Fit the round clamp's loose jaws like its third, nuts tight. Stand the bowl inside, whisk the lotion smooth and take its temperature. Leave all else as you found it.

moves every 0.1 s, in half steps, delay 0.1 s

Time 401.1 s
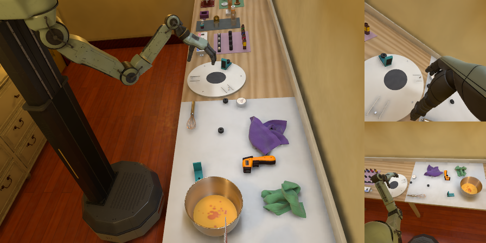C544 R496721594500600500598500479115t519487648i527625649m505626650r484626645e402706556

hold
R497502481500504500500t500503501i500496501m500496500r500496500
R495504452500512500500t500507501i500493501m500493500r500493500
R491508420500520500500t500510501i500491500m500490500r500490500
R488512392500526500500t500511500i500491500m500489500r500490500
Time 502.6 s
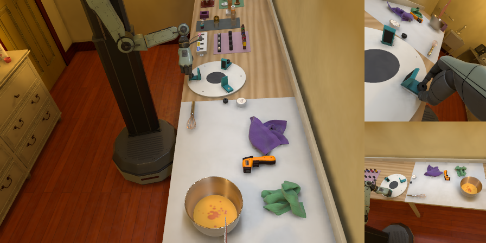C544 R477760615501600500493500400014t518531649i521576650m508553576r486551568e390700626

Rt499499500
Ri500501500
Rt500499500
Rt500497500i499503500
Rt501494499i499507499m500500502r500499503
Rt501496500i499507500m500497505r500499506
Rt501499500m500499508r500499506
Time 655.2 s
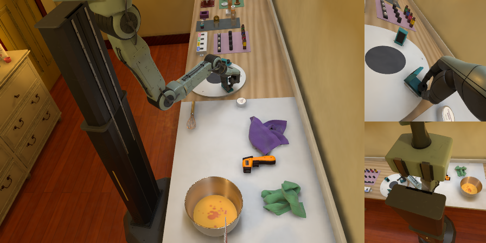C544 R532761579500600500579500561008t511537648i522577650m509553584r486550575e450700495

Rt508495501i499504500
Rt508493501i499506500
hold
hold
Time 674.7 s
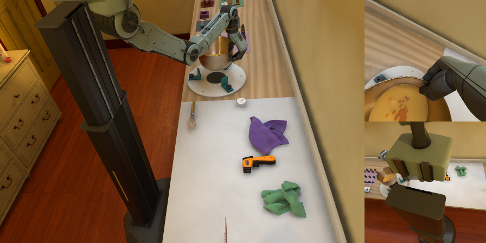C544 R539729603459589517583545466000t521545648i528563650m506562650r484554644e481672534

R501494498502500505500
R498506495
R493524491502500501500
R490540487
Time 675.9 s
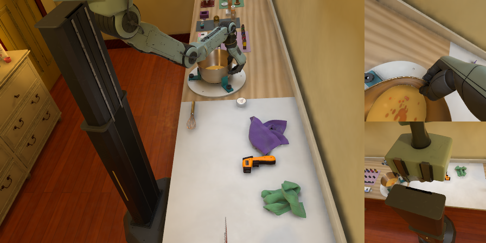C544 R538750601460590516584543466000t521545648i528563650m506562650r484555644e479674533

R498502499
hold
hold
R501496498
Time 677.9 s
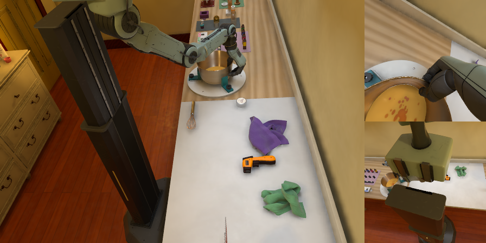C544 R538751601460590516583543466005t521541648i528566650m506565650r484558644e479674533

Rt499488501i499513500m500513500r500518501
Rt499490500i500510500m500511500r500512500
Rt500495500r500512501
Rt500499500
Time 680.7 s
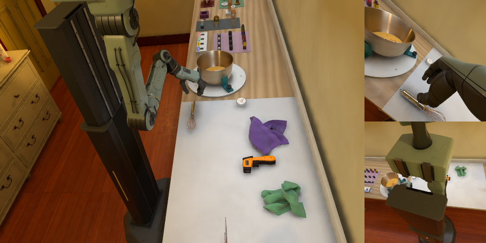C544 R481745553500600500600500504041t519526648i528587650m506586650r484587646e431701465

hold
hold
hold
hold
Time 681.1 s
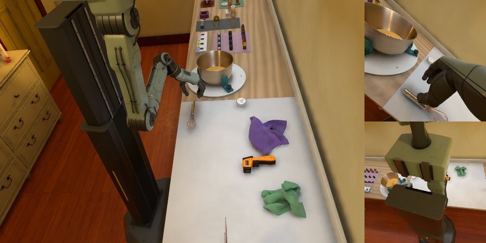C544 R481745553500600500600500504041t519526648i528587650m506586650r484587646e431701465

hold
hold
hold
R498528504500502500500
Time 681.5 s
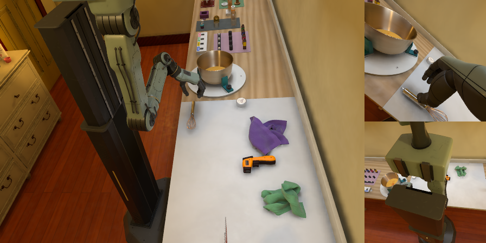C544 R481745553500600500600500504041t519526648i528587650m506586650r484587646e431701465

R496558505
R495574507500502500500
R495578507t500502500i500498500m500498500r500498500
R497570503t500501500i500499500m499500500r500496500
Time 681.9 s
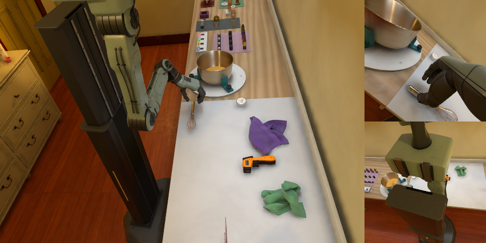C544 R480760555500600499600500502041t519526648i528586650m506586650r484587646e431702466

R498554499t501509499i500496499m500498499
R500530500t500501500i500499500m500499500r500499500
Rt500501500i500499500r500499500
Rt500509498i499494499m500496499
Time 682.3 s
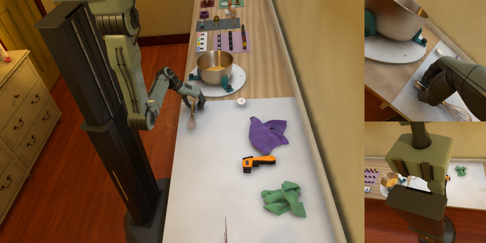C544 R480768555500600500600500502035t520530648i528584650m505585650r484584646e431702466

Rt500499500i500499500m500499500
Rt500501500i500499500m500499500r500498500
Rt501508498i500495499m500497499r500495500
Rt502522494i500488497m500493498
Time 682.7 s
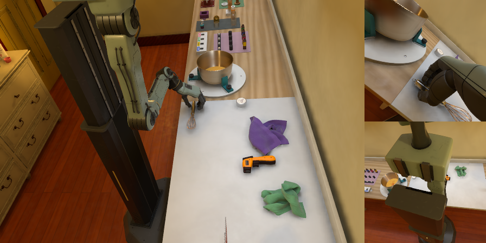C544 R480768555500600500600500502028t520534647i527580649m505582649r484581646e431702466

Rt499497502i500500501m500498501r500498500
Rt499490503i500505502m500498502r500497500
Ri500504501m500498501r500495500
Rm500495500
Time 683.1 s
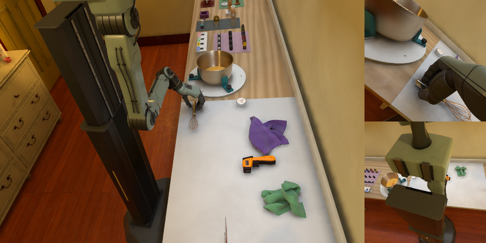C544 R480768555500600500600500502028t520532649i527582650m505577650r484575646e431702466

Rm500495500r500495500
Rm500495500r500495500
Rm500495500r500495500
Rm500495500r500495500
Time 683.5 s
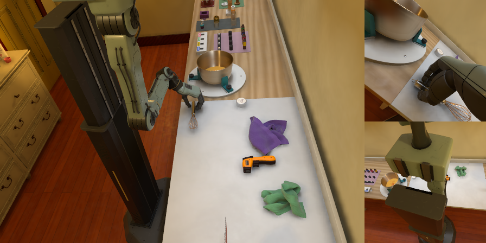C544 R480768555500600500600500502026t520531649i527582650m505572650r484570646e431702466

Rm500495500r500495500
Rm500495500r500495500
Rm500494500r500495500
Rt500509498i500496499m500498499r500503500
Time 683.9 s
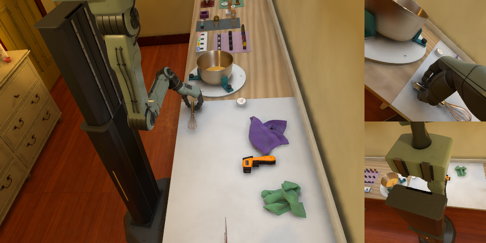C544 R480767555500600500600500502025t520529649i527582650m505566651r484565646e431702466

Rt501522494i500490497m500497497r500505500
Rt503533490i499484496m500494496
Rt502529490i499487496m501489494
Ri500487496m501484492r500496498
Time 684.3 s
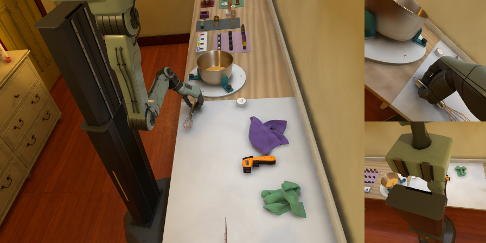C544 R480768555500600500600500502014t522539647i527576649m505570651r484569646e431702466

Rt500525491i500486496m501483492r500494498
hold
hold
Rr501500500
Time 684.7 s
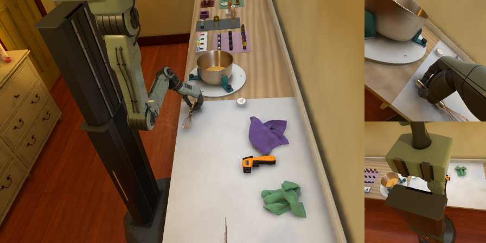C544 R480768555500600500600500502014t521538648i527574649m503568651r484565645e431702466

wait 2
Rt499527490r499499500
R500502500
hold
Rt498526490m503484492r500501500
hold
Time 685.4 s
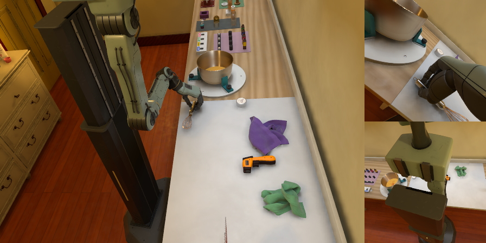C544 R480768555500600500600500502014t521538648i527574649m503568651r484565645e431702466

hold
R500476500r500499499
R500448500
R501426503t497526490r500497499
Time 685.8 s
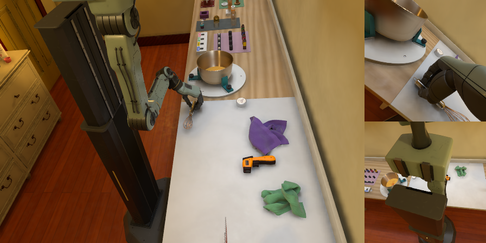C544 R480764555500600500600500502014t521538648i527574649m505569651r484566644e431702466

R502414505503498499500
R507406509509496500500
R511404516513494499500r501500500
R519398526520490498500
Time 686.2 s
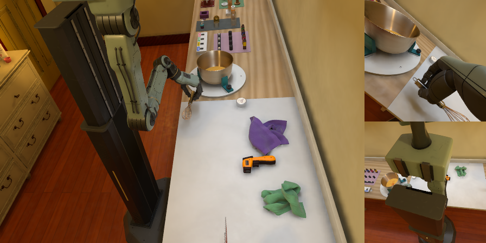C544 R481745556500600505600500504014t521538648i527574649m505568651r484565644e431701465

R526392535528486497500
R532392542536482498500r500498499
R536394548539480500500
R538398549543480501500
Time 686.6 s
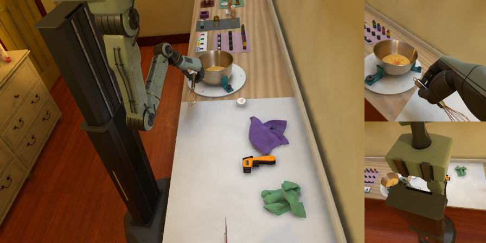C544 R487721566499596528599497516014t521538648i527574648m505568651r484565644e429702468

R540402553545480502500
R542410558549480504500
R545420561550480506500t496526490m501483491
R546432564551482509500
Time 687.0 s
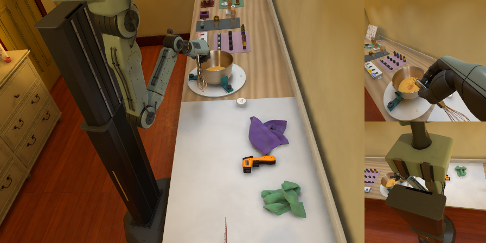C544 R495699579489581558595491529014t521538648i527573648m505568651r484565644e431702475

R547442566552482512500
R547456566551484513500
R548468565548488514500
R545476563546488514500
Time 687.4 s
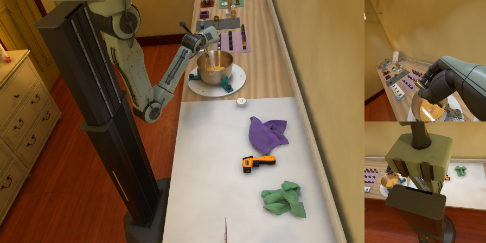C544 R505686595474553581592487538014t520537648i527573648m505568651r484565644e439702483

R539486556542490514500
R535498550535492515500
R531506549533492514500
R528508547531494514500
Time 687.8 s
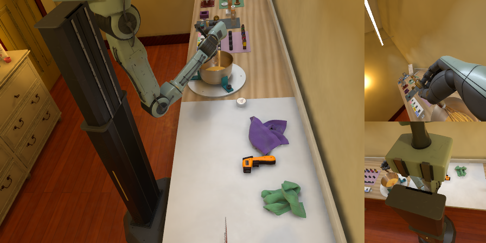C544 R513682607463524590590485542014t520537648i527573648m505568651r484565644e447701489

R527514544527494514500
R524518539523494512500
R516514524514498508500
hold
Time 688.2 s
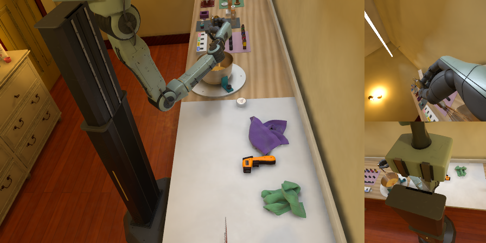C544 R519683616457502590589484543014t520537648i527573648m505568651r484565644e453699495

Rt496526491m502482491r500499500
R496500498500500500500
hold
Rt496528490i500491497m499484492
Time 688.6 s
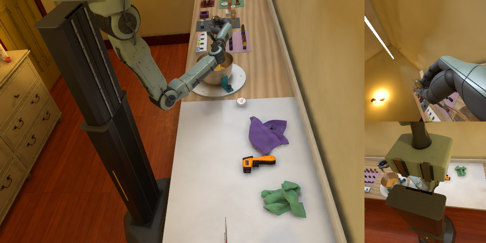C544 R518683617457501590589484542014t519536649i527571648m508568651r484566645e453699495

hold
hold
hold
Rt498528490i500492497m500483491
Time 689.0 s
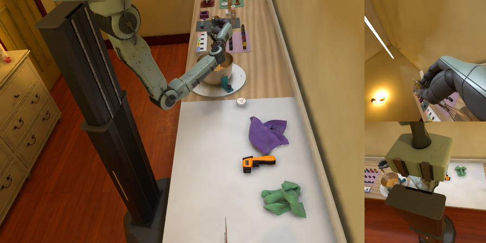C544 R519684617457501590589485542014t518536648i527571648m506568651r484566645e453699495

hold
R499500497
hold
hold
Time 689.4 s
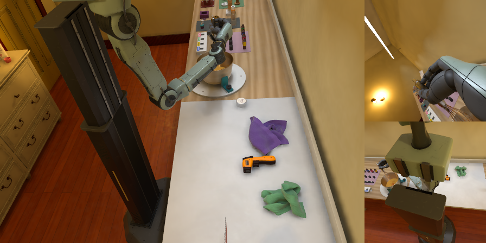C544 R518684616457502590589485542014t518536648i527571648m504568650r484566645e452699495

R500498500
hold
R498512499
R493538497t500528490
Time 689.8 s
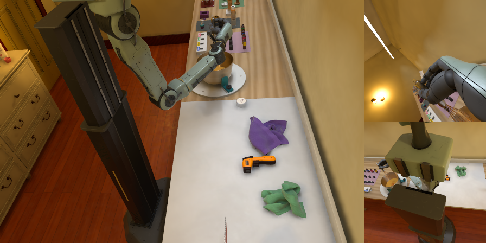C544 R518684616457502590589485542014t518536648i527571648m504568650r484566645e452699495

R488562497
R486580496
R489590495
R493592497
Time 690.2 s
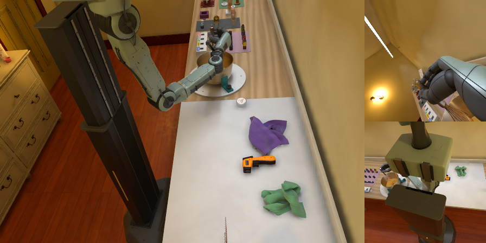C544 R515704615457501590589485542014t518536648i527571648m504568650r484566645e451700494

R496582498
R498568499
R500548500
R500522500
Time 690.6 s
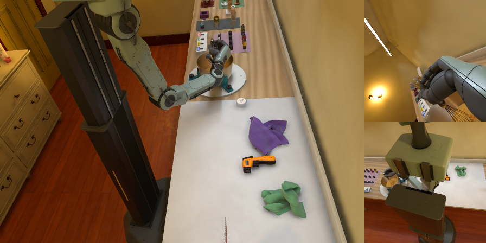C544 R515716615457501590589484542014t518536648i527571648m504568650r484566645e453699496

hold
hold
hold
Rt501528490m502483491
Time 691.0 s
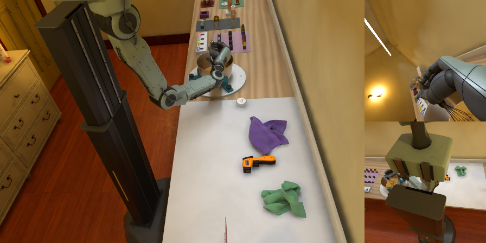C544 R515717615457501590589485542014t518536648i527571648m504568650r484566645e453699496

hold
R500502500
R500504500
R500504500
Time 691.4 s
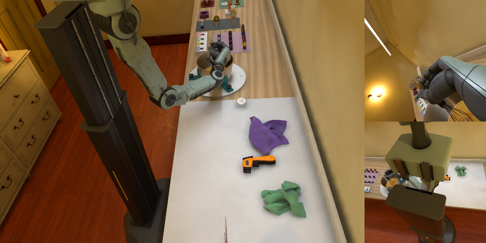C544 R515717615457501590589485542014t518536648i527571648m505568650r484565645e453699496

hold
R500502500
R500504500
hold
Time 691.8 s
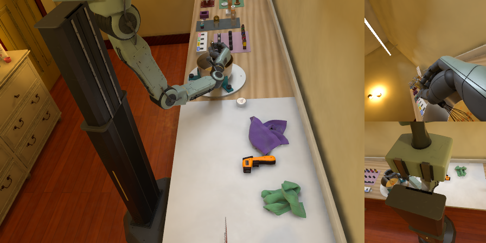C544 R515718615457502590589485542014t518536648i527571648m505568650r484565645e453699496

R500502500
R498504499
hold
R501504498
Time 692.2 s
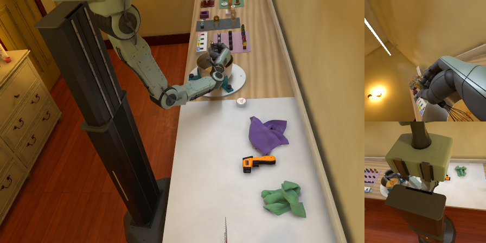C544 R515719615457501590589485542014t518536648i527571648m505568650r484565645e453699496

Rt502528490
R500504500
R500506500
R500506500
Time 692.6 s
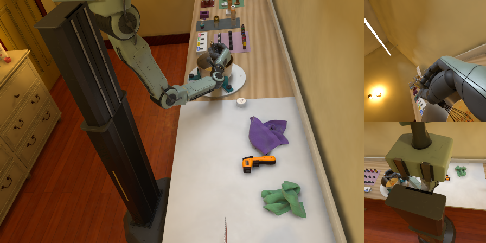C544 R515719615457501590589484542014t519536648i528572648m505568650r484565645e454699497

R500500500
hold
hold
hold
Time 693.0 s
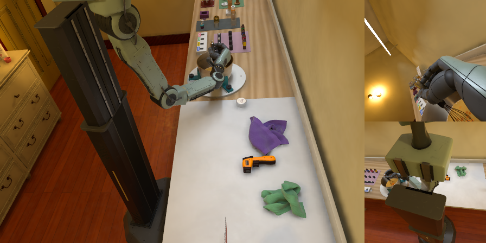C544 R515719615457501590589484542014t519536648i528572648m505568650r484565645e454699496

hold
hold
R504494495500502500500
R510490498501504498500
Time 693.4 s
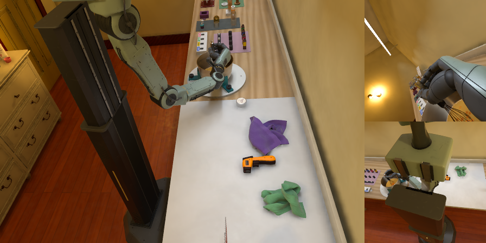C544 R515719615458502591589484542014t519536648i527572648m505567650r484565645e453699496

R514492532497506497500
R509498565493504497500
R461500540499488506500
R420504483507474514500
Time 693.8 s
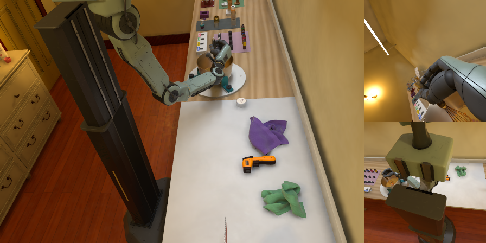C544 R514718623456503590589485543014t519536648i527572648m505567650r484565645e456698501

R455504408511486509500
R520496358511506500500m502482490r500500499
R570496424502522490500
R602498547490530483500
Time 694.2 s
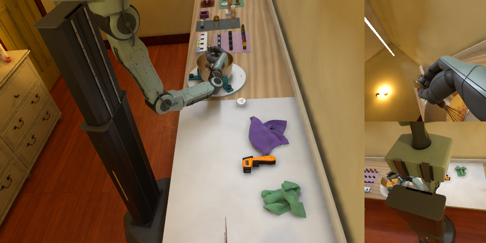C544 R515718604458498591590484541014t521536649i528571648m510567650r484565644e449701490

R554500631485514489500m496484492
R467502651488490503500
R416500562499478513500
R412496436513476515500m501483490
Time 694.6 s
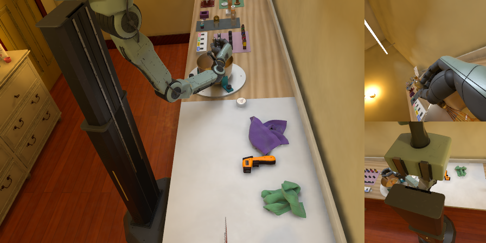C544 R514719628456504590589486544014t520536648i527572648m504567650r484565644e457697503

R450498365515486511500
R533496368510510498500
R589500432501526487500
R583502549490524487500
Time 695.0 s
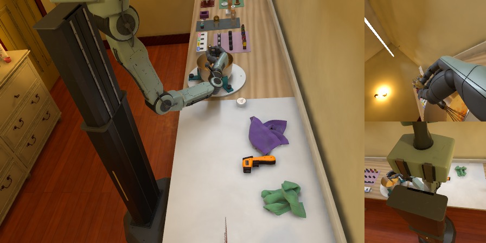C544 R517718604460499592590483539014t520536649i527572648m502566649r484565644e450701491

R555500633485516489500
R482496625491494500500
R407498568499474513500
R407500468507474514500t499528490m504483491
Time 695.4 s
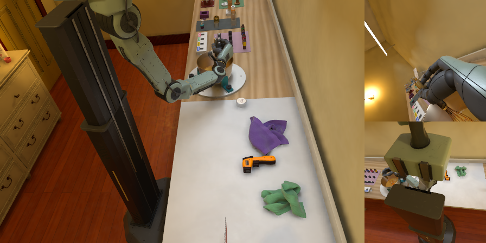C544 R514719627456504590589486544014t520536649i527572648m502566649r484565644e457697503

R451498376515486511500
R506500361512502503500
R575498428502522490500
R600496520492528483500
